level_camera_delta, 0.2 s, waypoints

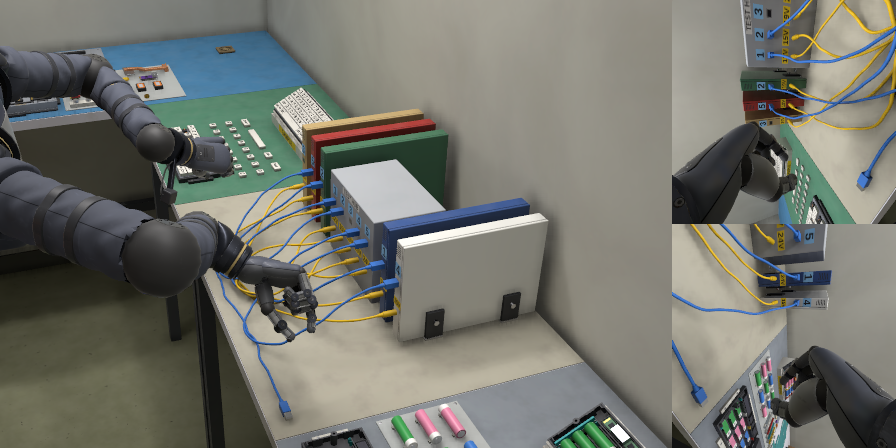R -51 836 1101, 40 67 -63, 84 0 54, 11, tips 16 28 124, 15 66 125, 6 43 74, -10 40 66, -22 39 60. L -252 837 1645, -9 67 74, -99 0 -12, 11, tips 15 -29 125, 15 -65 126, 6 -44 74, -10 -40 66, -21 -39 59. Base. Camera 983, 0 50 86, 100 -1 0

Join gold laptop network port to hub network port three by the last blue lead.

R490533490499510500501t500499500i500500500m500500500r500500500l500501500 L483532509501489501499t500500500i500500500m500501499l501500499 B500500500
